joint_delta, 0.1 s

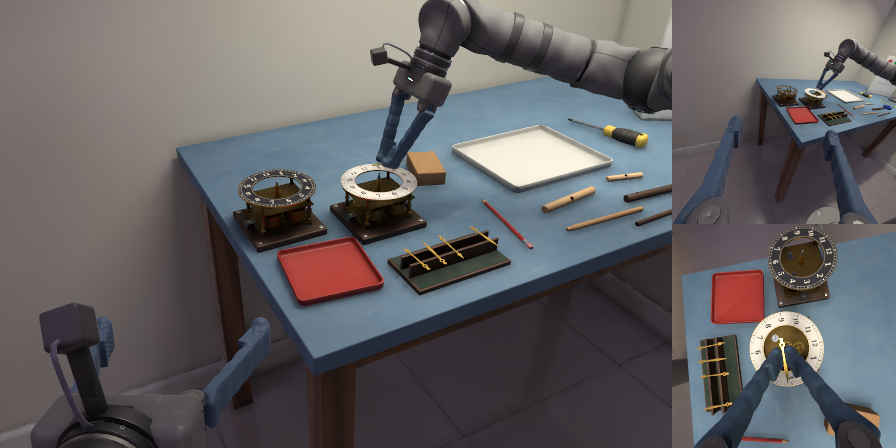R joints 46 53 -36 94 -135 104 -64, 583 -323 121, 21 34 -92, 85 -52 0, 3. L joints -10 57 9 118 -79 57 -71, 480 265 216, 50 -83 -26, -86 -52 1, 124. Camera 159 519 578, 45 -72 -53, -85 -53 0

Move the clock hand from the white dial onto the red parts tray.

R515464489568443519638497
